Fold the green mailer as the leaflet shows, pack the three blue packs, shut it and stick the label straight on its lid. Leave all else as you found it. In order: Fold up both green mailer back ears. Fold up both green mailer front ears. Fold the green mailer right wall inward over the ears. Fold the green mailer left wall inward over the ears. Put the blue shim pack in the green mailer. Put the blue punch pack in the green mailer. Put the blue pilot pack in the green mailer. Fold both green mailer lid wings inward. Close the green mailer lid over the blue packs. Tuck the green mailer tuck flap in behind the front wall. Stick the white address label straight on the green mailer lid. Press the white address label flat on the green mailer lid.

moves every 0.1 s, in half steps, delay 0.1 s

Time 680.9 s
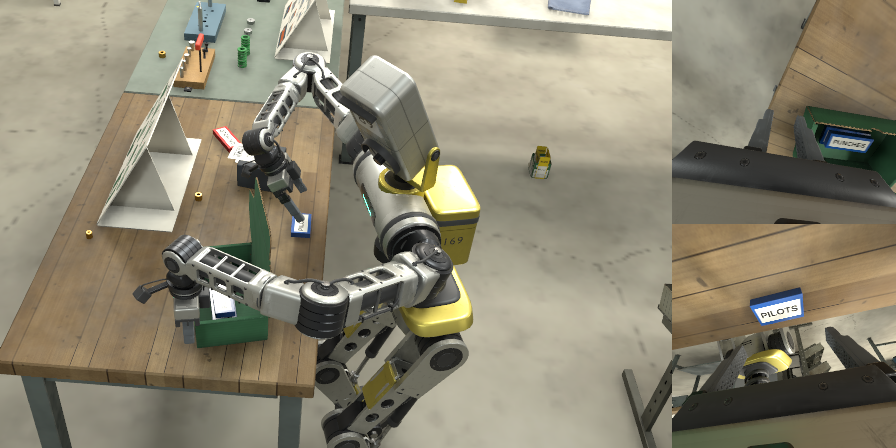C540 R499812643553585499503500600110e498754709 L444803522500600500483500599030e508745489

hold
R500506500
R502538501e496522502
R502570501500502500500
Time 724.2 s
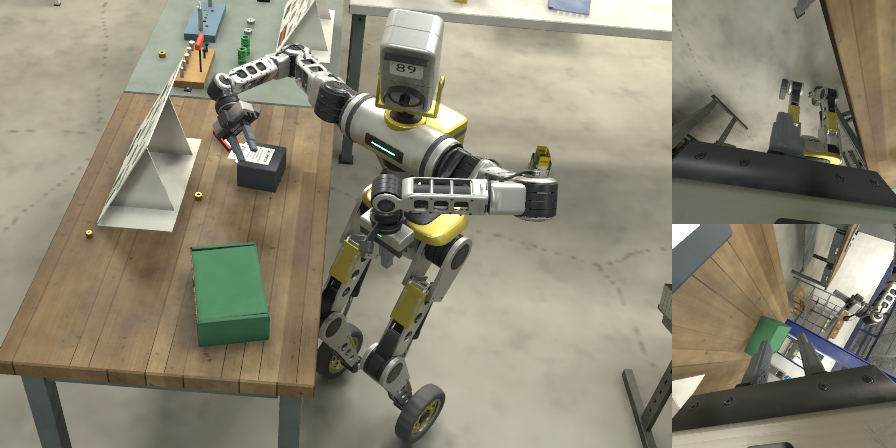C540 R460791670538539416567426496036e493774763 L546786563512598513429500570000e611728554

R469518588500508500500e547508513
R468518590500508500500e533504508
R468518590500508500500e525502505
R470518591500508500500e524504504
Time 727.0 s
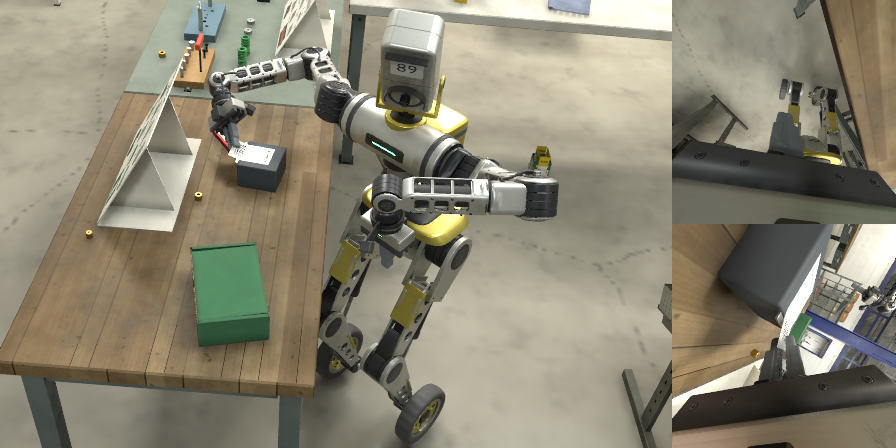C540 R450810698528537411564424489006e503778765 L546786563512598513429500570000e611728554

R477458506
R469440506e482492498
R473426504
R475426505
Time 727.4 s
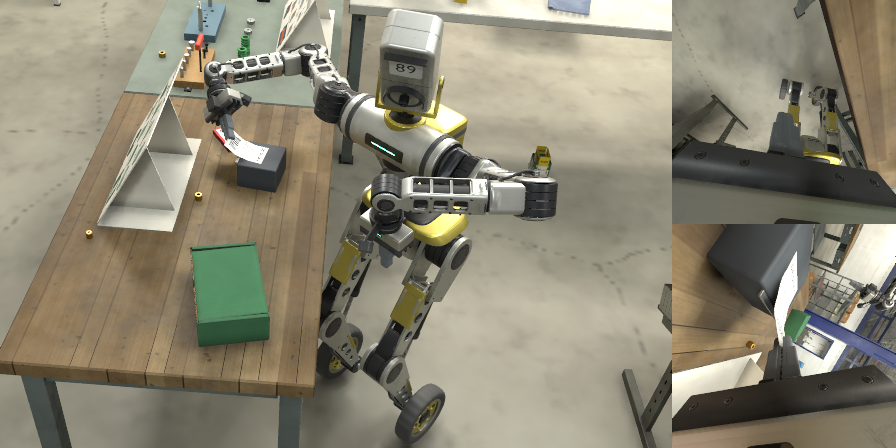C540 R446799699528539412565425487000e500776765 L546786563512598513429500570000e611728554

R483452503
hold
hold
hold
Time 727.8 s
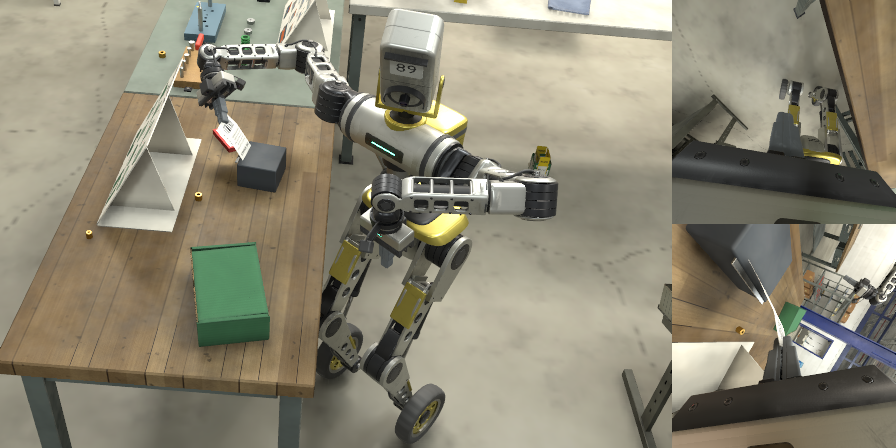C540 R443791699528540412566426487000e498774765 L546786563512598513429500570000e611728554

hold
R533492466496496481500e500500500
R562484434493490464500e499484502
R561488411496490471500e488474499
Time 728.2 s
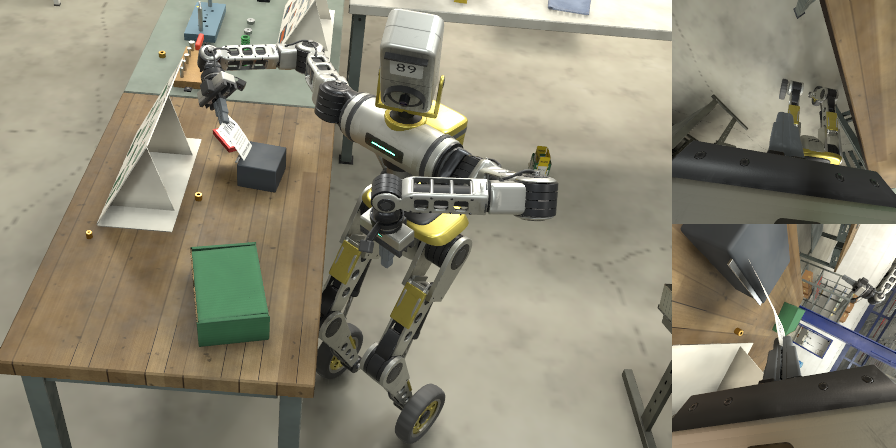C540 R448790695533535412559420490000e498772765 L546786563512598513429500570000e611728554

R542498400497492486500e473482494
R528504395499492494500e456494487
R520506393499490497500e439494480
R518506391500492500500e430496472
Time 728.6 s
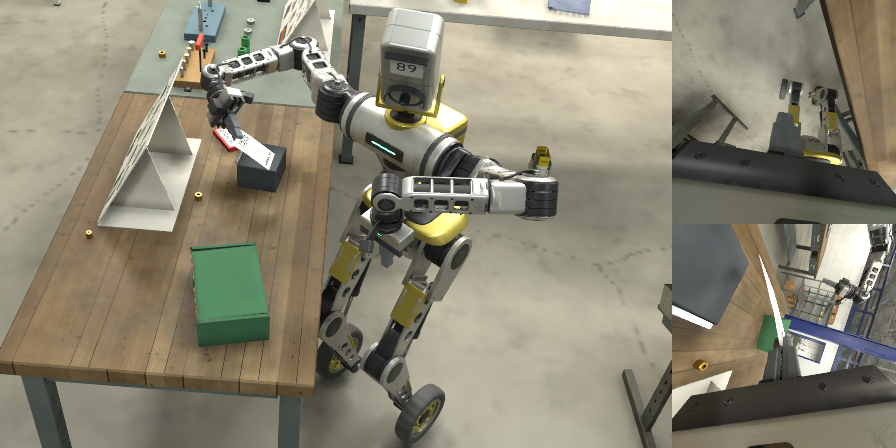C540 R456789674542530415551414495000e489770762 L546786563512598513429500570000e611728554

R518506391500492500500e428496468
R520506393500492500500
R518508391500492500500
R516506392500492500500
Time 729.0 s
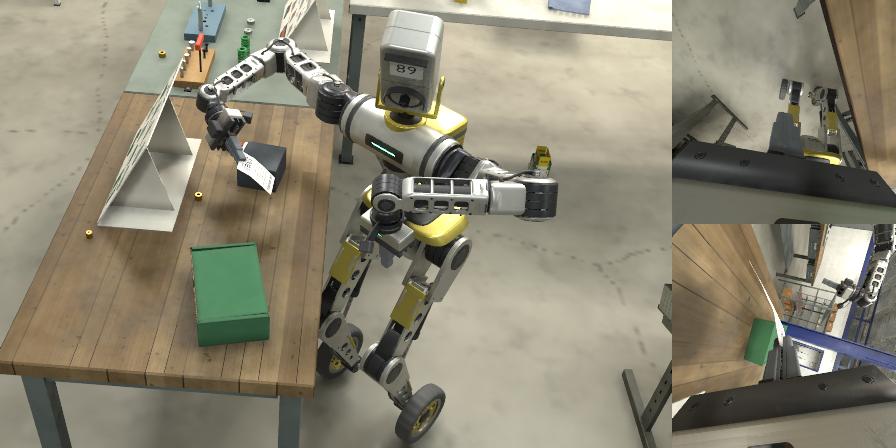C540 R460791651548530418550414498000e472768753 L546786563512598513429500570000e611728554

R514506391498494499500
R511504391498494499500
R507504391500492500500e422486408
R499500391499492502500e430480397 Le498494499
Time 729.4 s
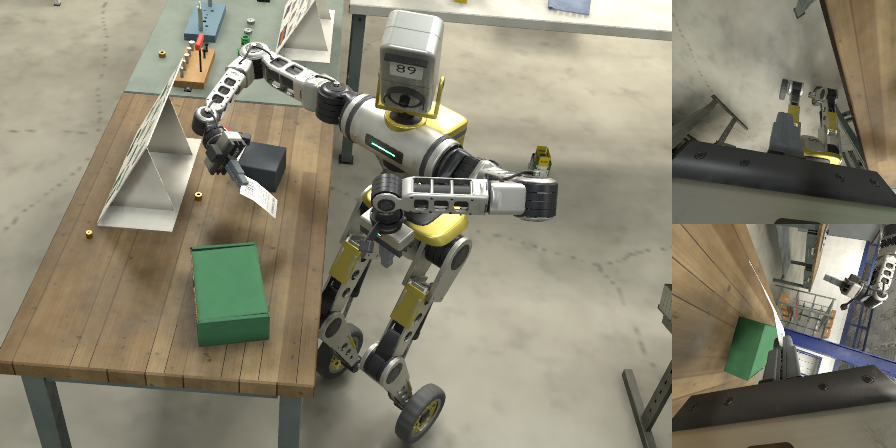C540 R463792625554529421549413502000e455766736 L546786563512598513429500570000e611728554

R495500390499494502500
R491498390499494502500
R488496390500494500500
R482496391500492500500
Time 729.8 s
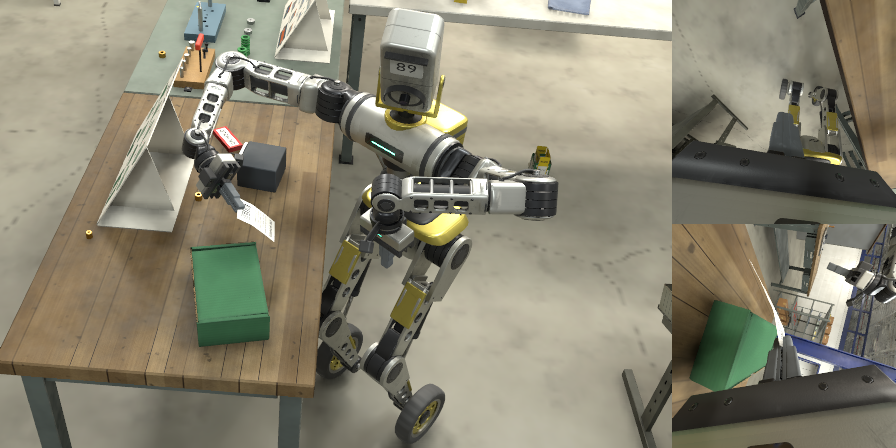C540 R462792605558529424550413505000e444763713 L546786563512598513429500570000e611727554

R479494392500492500500
R478492390499494502500
R479492392499494502500
R478492393499494502500
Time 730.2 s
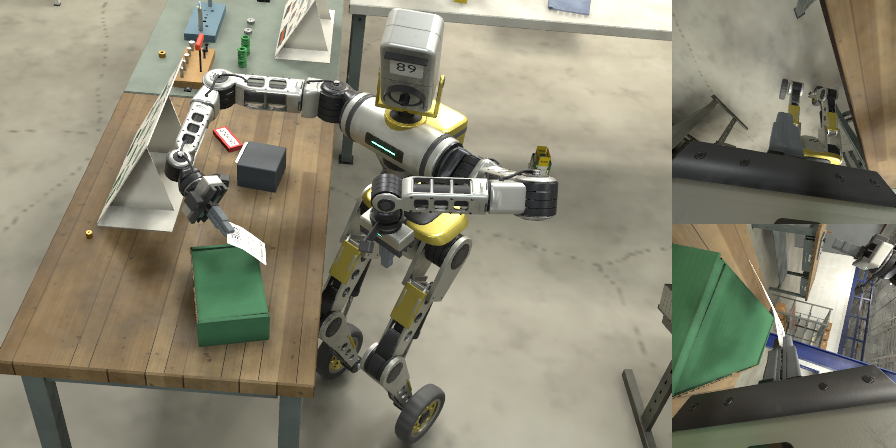C540 R457791582563529428549413508000e441764687 L546786563512598513429500570000e611727554

R478494400500494500500
R486496435
hold
hold
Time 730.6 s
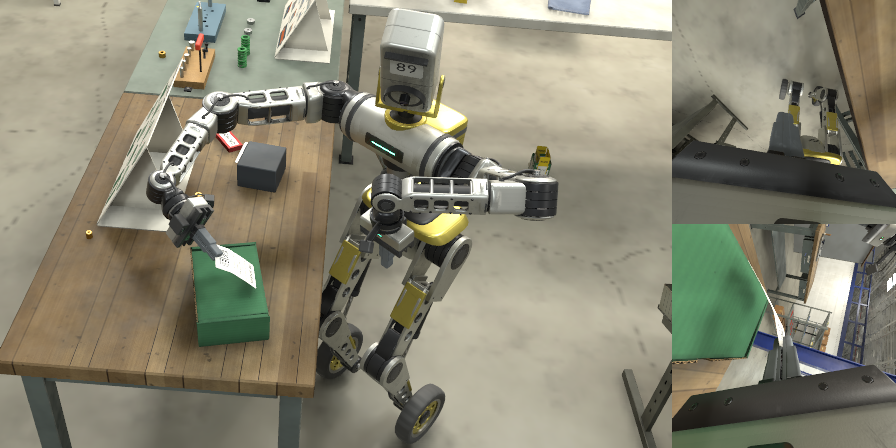C540 R454790565566529430548413509000e445765670 L546786563512598513429500570000e611727554

hold
hold
hold
R501512498
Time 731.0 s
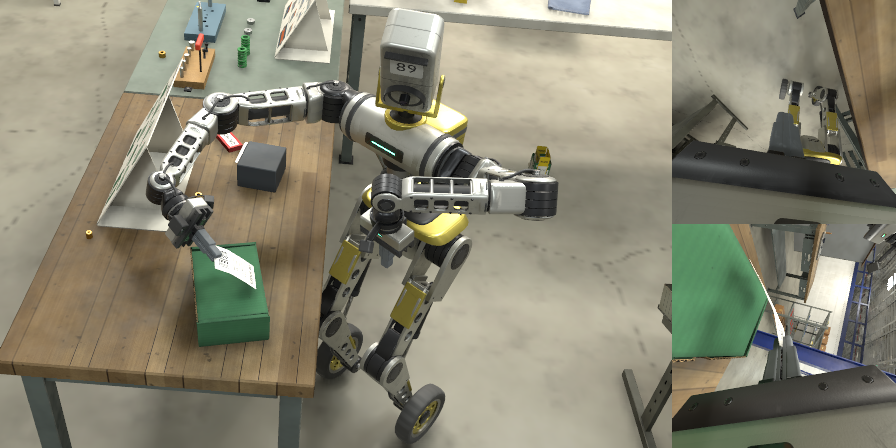C540 R454790565565529430549413509000e444765670 L546786563512598513429500570000e611727554

R502524497500498500500
R502532497500496500500
R501530496
R497528498
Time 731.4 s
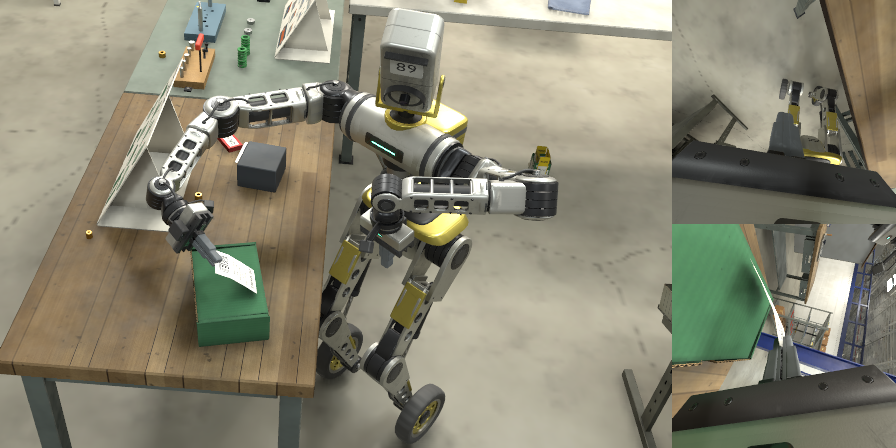C540 R454795564566529431549413510000e445768668 L546786563512598513429500570000e611727554

R492528497
R489528498
R489528498
R489526498
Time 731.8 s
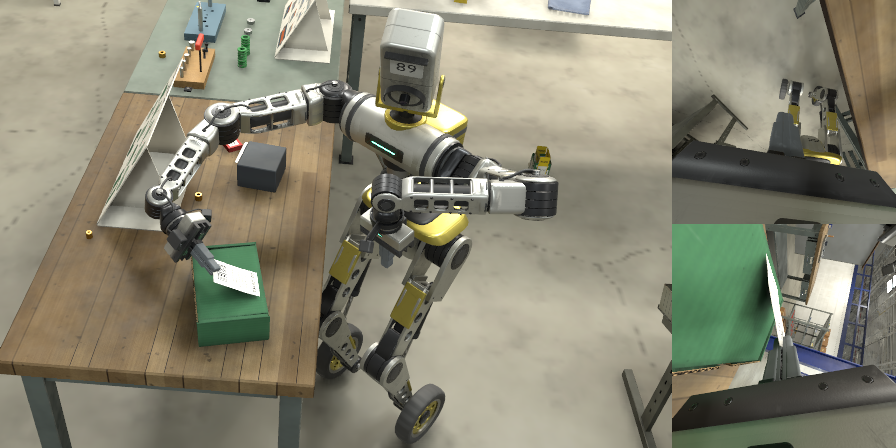C540 R453801564566529431549413510000e446771666 L546786563512598513429500570000e611727554

R488526497
R489528498
R491526499
R496516499
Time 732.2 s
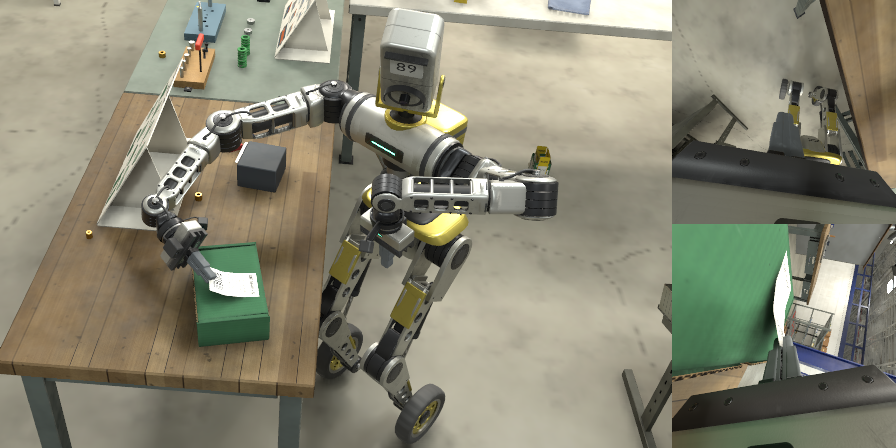C540 R450806564566529431549413510000e448775663 L546786563512598513429500570000e611727554

R498504499500500500510
R498496499500500500509
R494494498
R475490495
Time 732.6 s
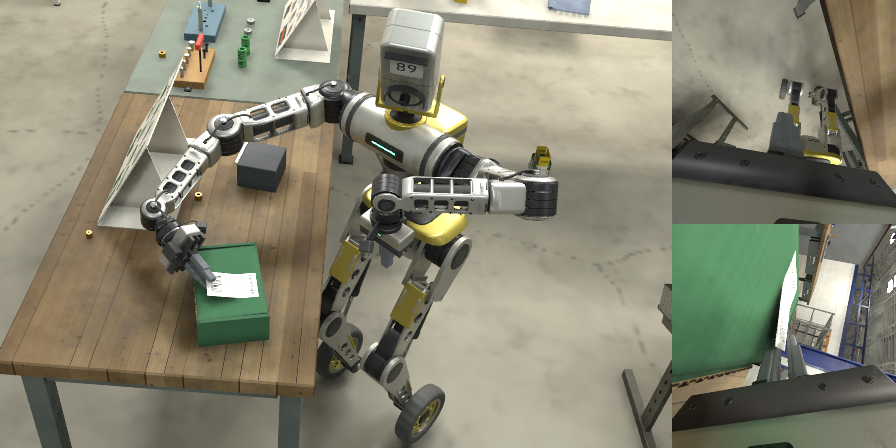C540 R450807564567529431548413510008e448775662 L546786563512598513429500570000e611727554

R460486492
R464470492
R479458495
R491468499
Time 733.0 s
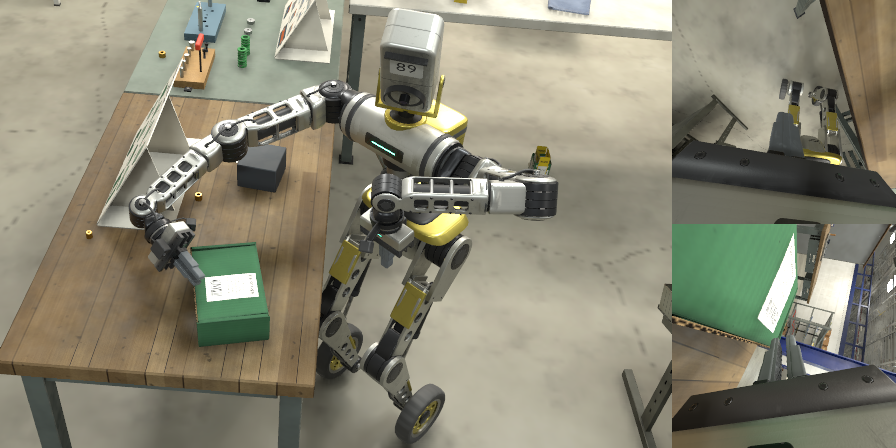C540 R442801562566529431549413510008e452774654 L546786563512598513429500570000e611727554

hold
R498500499
hold
hold
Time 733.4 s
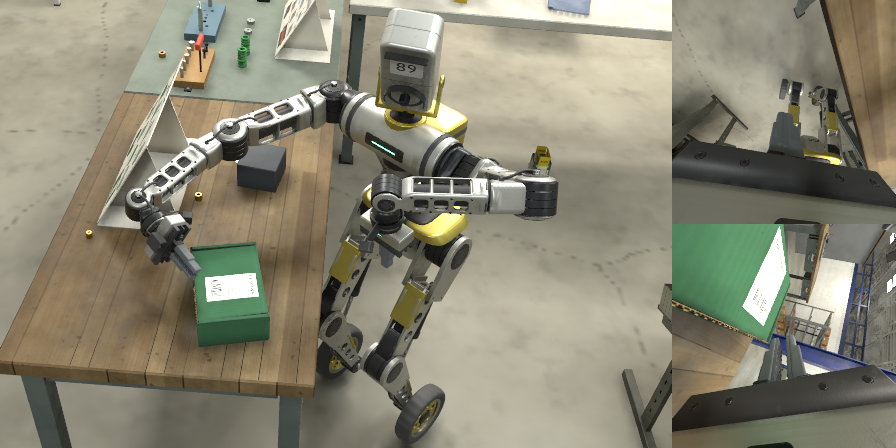C540 R442800562566529431549413510008e453773654 L546786563512598513429500570000e611727554

R522506503515488532500
R542512507529476561500
R548510511534472574500
R545514512534472574505
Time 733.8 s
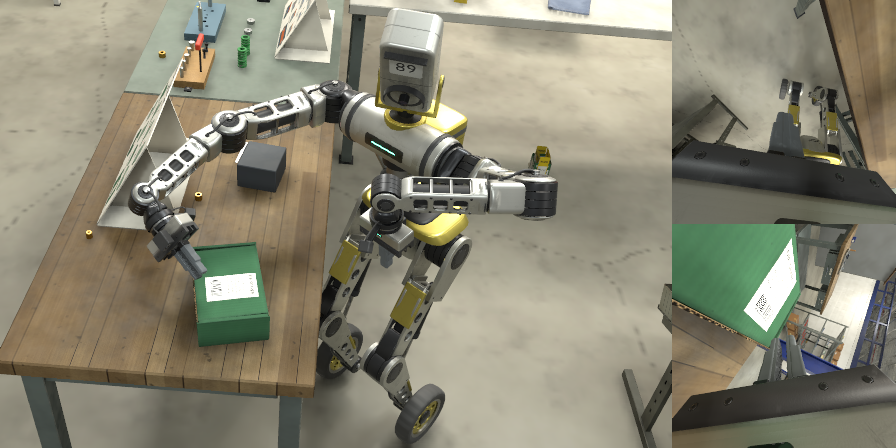C540 R448801563561556444570429506008e451761655 L546786563512598513429500570000e611727554

R540510513534472574500e533404476
R540508513535474572503e549406463
R538504511535474572500
R535506509531474567500
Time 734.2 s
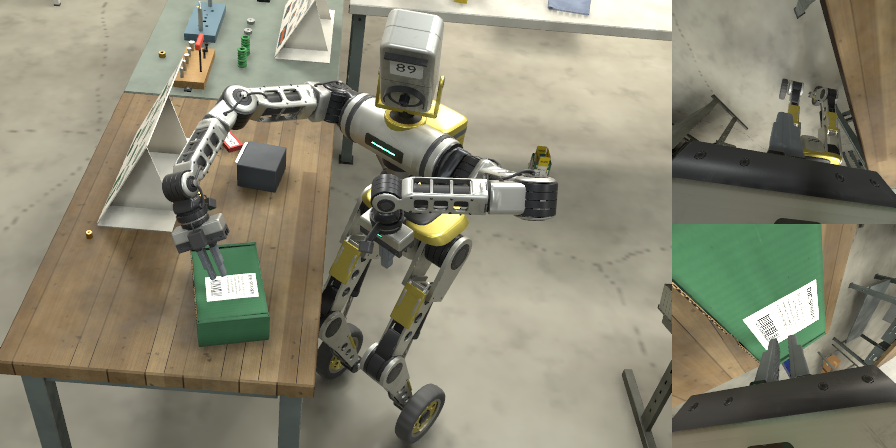C540 R457803565529592473596473510011e461741648 L546786563512598513429500570000e611728554

R520526506521484543500
R508546503509494516500
R499546502
R500528500
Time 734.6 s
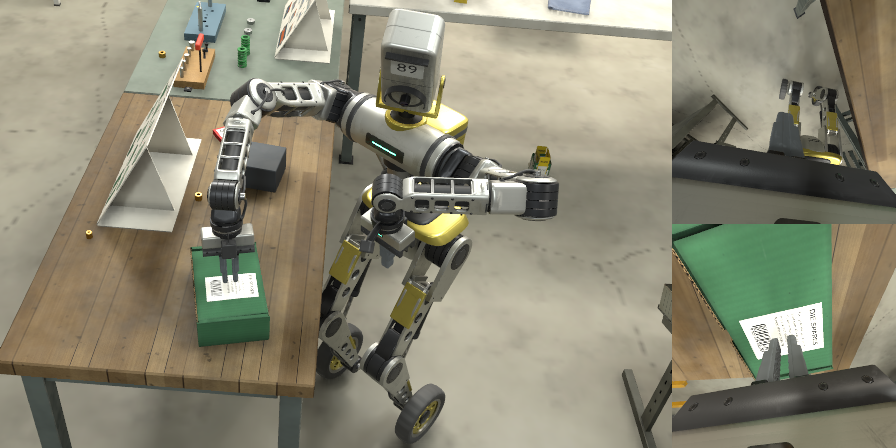C540 R460810566505599487598497518011e466740643 L546786563512598513429500570000e611728554

R500512500
R500504500
R500496500
R503488499500500500536
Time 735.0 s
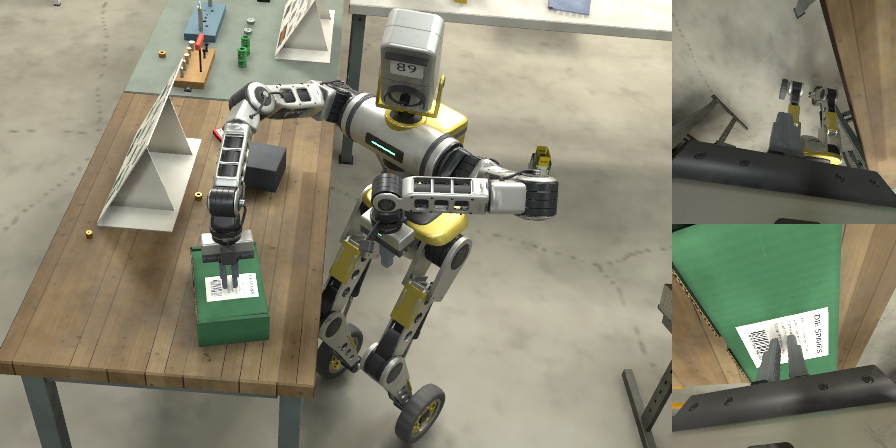C540 R460812567506599487598497518012e466740643 L546786563512598513429500570000e611728554

R503486499
hold
hold
R498502499
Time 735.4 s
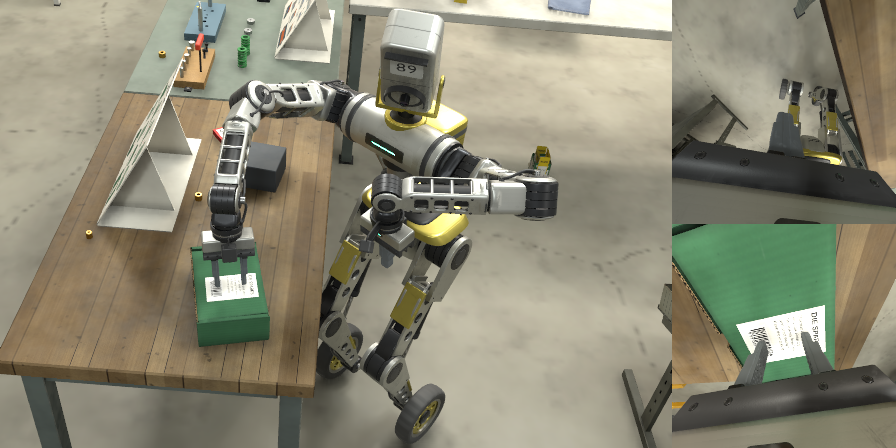C540 R461810567505599487598497518048e466739643 L546786563512598513429500570000e611728554

R498510499
R500518500
R500514500
R500504500
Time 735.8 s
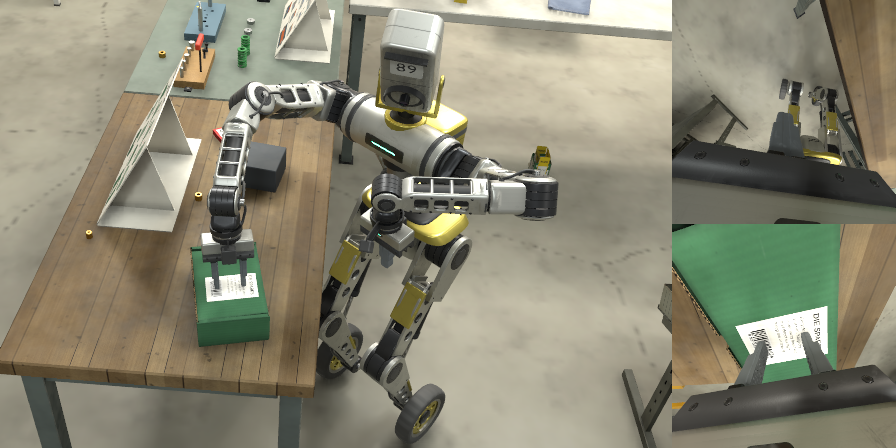C540 R460812566506599487598497518047e466740643 L546786563512598513429500570000e611728554

R500494500
R500486500500500500538
R500486500
hold
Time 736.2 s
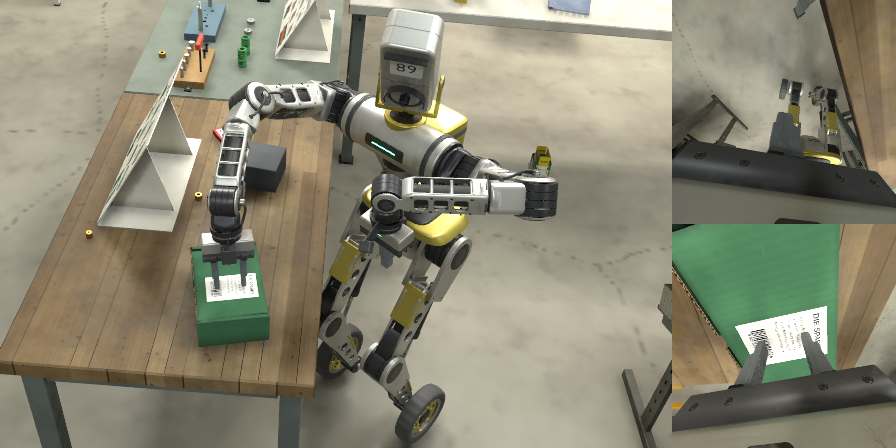C540 R460810566506599487598497518068e466739643 L546786563512598513429500570000e611728554

hold
hold
R500510500
R500518500
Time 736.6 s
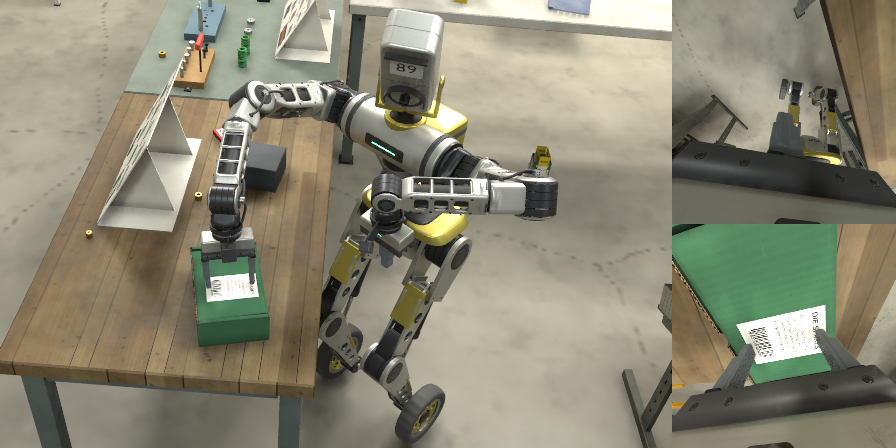C540 R460810566506599487598497518086e466739643 L546786563512598513429500570000e611728554

R500516500
R500504500
R500494500
R500478500500498500506 L500500500500500500540
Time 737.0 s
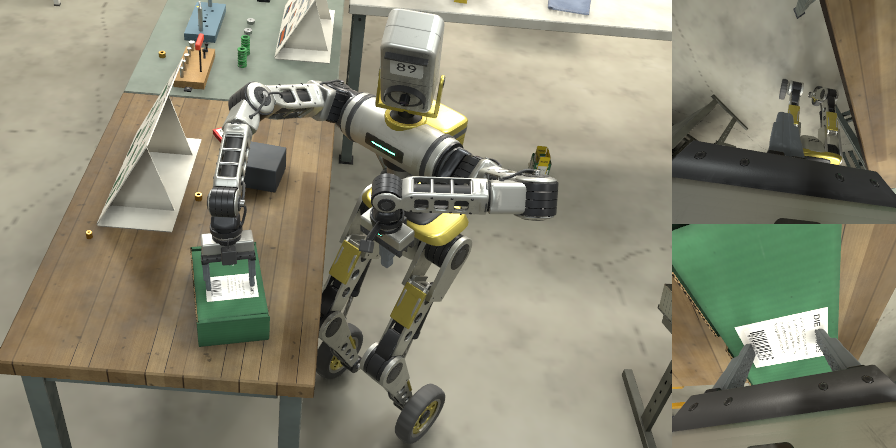C540 R460811566506599487598497518086e466740643 L546786563512598513429500570000e611728554

R500440500500492500500 L500500500500500500540
R500406507500486500507 L500500500500500500540
R496404534500484500500 L500500500500500500540
R490422564500482500506 L500500500500500500540
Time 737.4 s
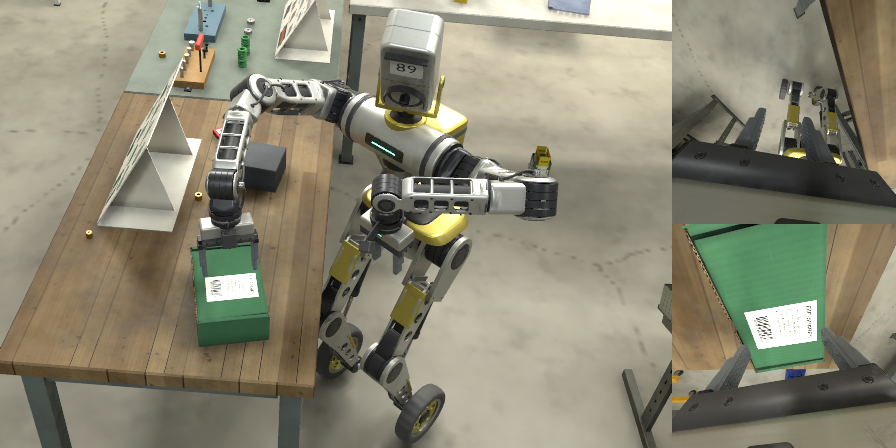C540 R460795569507599487596497527099e466733647 L546786563512598513429500570079e611728554

R485452589500482500500 L499500502500500500531
R483474602500482500505
R482486609501482498500 L500500500
R482488604503484499500
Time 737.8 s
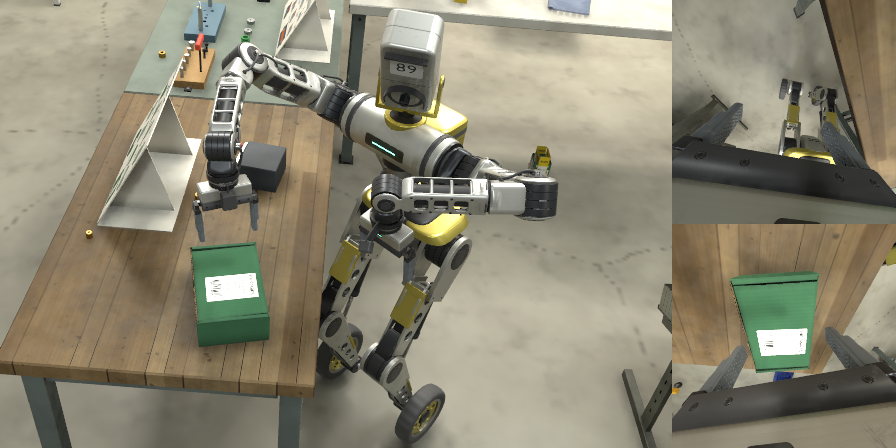C540 R457788590508599488592497539110e458724668 L546786563512598513429499570110e611728554

R490494568503490499500
R498498525
hold
hold
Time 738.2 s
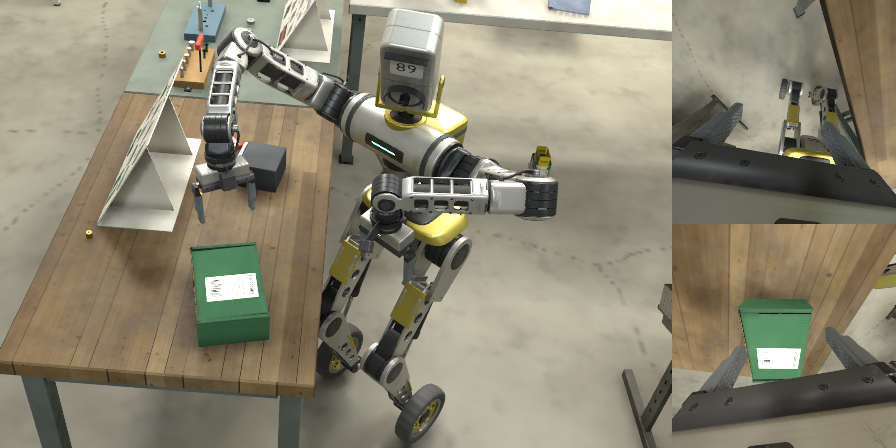C540 R456787598509599489590497544110e456723676 L546786563512598513429500570110e611728554

hold
hold
hold
hold
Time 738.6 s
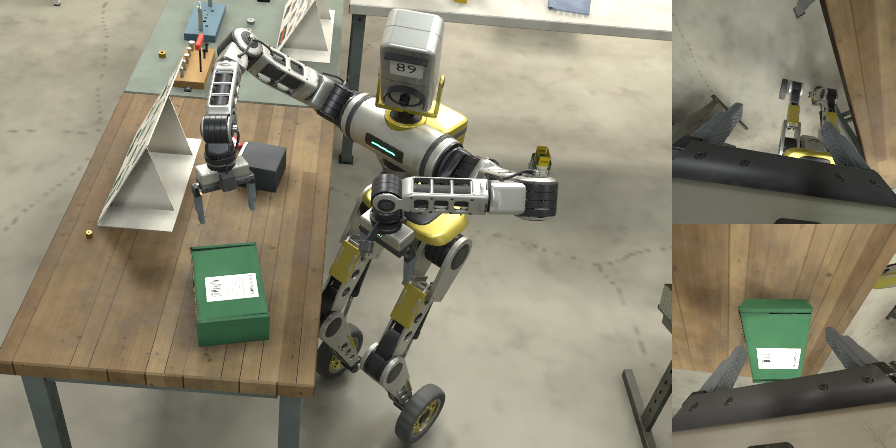C540 R456787598509599489590497543110e456723676 L546786563512598513429500570110e611728554

hold
hold
hold
hold
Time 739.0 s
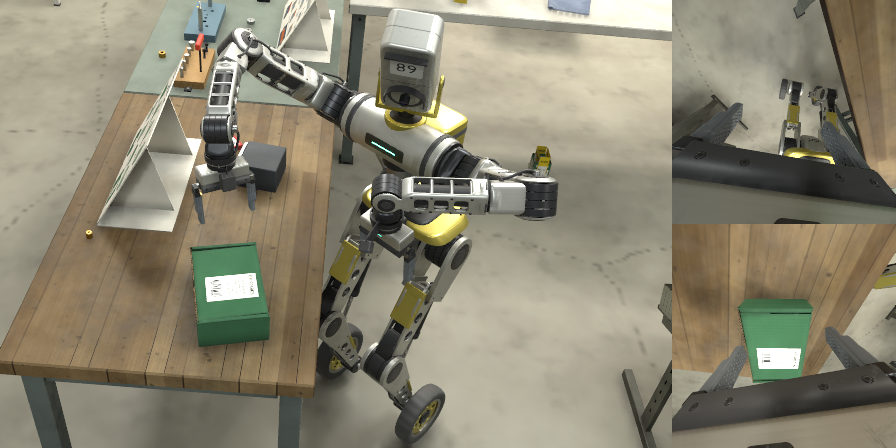C540 R456787598509599489590497543110e456723676 L546786563512598513429500570110e611728554

done
